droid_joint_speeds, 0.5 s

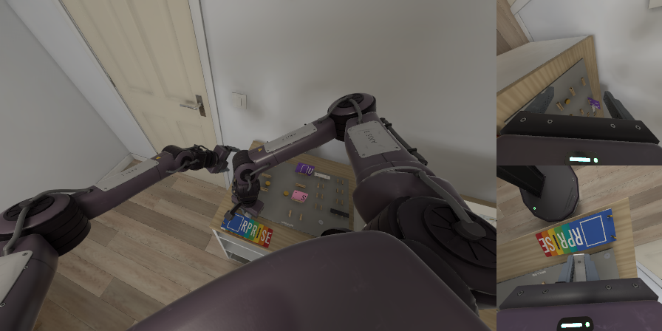R joints 84 39 -115 114 -66 -16 43, 361 -147 112, -1 -1 -100, 87 49 -1, 19. L joints 74 7 -101 63 -25 5 -20, 592 -180 179, 24 -71 -66, 15 -65 75, 96. Torso joints 899. Base. Head -26 52. Camera 126 -35 753, 56 -27 -79, -44 -90 0

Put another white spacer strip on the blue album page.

[-0.14, -0.58, 0.01, -0.34, 0.02, 0.01, -0.15, 1.00, -0.06, -0.15, 0.00, -0.38, 0.20, 0.32, -0.18, 0.12, 0.001, 0.000, 0.000, 0.000, 0.00, 0.00]
